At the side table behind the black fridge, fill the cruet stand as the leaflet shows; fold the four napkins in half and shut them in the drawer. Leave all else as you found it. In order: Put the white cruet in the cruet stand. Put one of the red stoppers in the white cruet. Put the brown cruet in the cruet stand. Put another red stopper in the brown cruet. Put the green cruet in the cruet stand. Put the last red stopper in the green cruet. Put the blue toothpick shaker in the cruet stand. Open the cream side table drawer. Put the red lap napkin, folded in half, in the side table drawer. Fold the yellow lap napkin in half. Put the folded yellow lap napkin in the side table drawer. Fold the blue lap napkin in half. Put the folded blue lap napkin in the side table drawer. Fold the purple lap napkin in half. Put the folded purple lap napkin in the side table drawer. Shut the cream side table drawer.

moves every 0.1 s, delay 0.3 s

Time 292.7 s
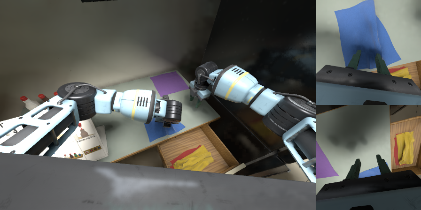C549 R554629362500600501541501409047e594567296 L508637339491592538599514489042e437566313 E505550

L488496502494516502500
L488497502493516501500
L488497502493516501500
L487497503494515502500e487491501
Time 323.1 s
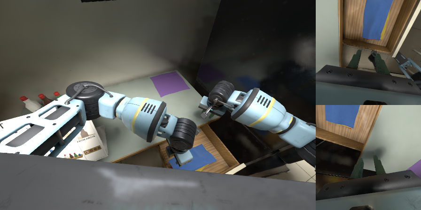C549 R567631347510597522412498547030e614577279 L519633292501600500539499408045e445565313 E505550

R500497510502495499500 L496496502
R499498505
hold
hold
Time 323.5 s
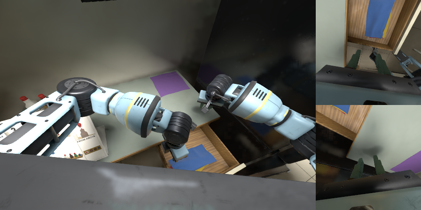C549 R567628355510595528406500535030e613575282 L516629294500600500540499408045e442563314 E505550

hold
B500500505
B500500518
B500500535
B500500551
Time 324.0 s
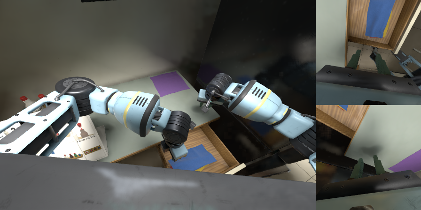C549 R567627356510595529406500533030e612575283 L516629294500600500540499408045e441563313 E505550

B500500560
B500500561
B500500556
B500500545
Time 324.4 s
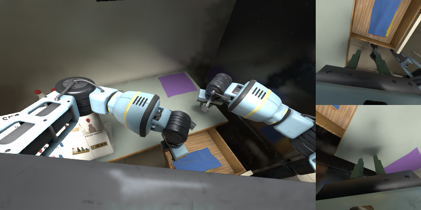C549 R567628356510595529406500533030e611575285 L516629294500600500540499408045e439563312 E505550

B500500528
hold
hold
R502501504501499500500 B500500500
